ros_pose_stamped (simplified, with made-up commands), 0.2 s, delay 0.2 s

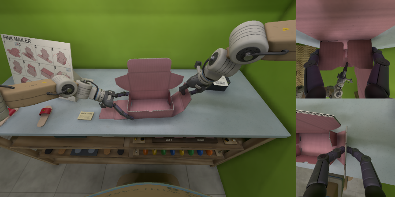R 479 -178 110, 33 18 -93, 4 -98 -18, 0, tips 0 -8 145, 0 6 146. L 465 85 32, 4 -84 -54, 100 5 0, 126, tips 0 73 145, 0 -73 146. Base. Head 0 50. Camera 101 1 528, 64 0 -77, 0 -100 0
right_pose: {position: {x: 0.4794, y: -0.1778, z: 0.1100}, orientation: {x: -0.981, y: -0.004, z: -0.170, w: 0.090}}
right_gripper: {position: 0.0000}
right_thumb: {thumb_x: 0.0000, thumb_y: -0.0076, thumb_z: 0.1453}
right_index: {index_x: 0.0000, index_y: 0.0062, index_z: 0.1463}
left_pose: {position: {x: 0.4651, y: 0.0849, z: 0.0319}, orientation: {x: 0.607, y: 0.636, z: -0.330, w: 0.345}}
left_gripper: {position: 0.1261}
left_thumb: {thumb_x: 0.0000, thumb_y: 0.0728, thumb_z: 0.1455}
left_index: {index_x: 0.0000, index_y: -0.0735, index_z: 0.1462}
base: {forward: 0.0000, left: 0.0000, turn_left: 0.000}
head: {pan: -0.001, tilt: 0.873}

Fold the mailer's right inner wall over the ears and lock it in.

right_pose: {position: {x: 0.4798, y: -0.1807, z: 0.1158}, orientation: {x: -0.982, y: -0.004, z: -0.169, w: 0.089}}
right_gripper: {position: 0.0005}
right_thumb: {thumb_x: 0.0000, thumb_y: -0.0098, thumb_z: 0.1453}
right_index: {index_x: 0.0000, index_y: 0.0084, index_z: 0.1464}
left_pose: {position: {x: 0.4649, y: 0.0844, z: 0.0317}, orientation: {x: 0.606, y: 0.636, z: -0.330, w: 0.345}}
left_gripper: {position: 0.1149}
left_thumb: {thumb_x: 0.0000, thumb_y: 0.0711, thumb_z: 0.1461}
left_index: {index_x: 0.0000, index_y: -0.0699, index_z: 0.1467}
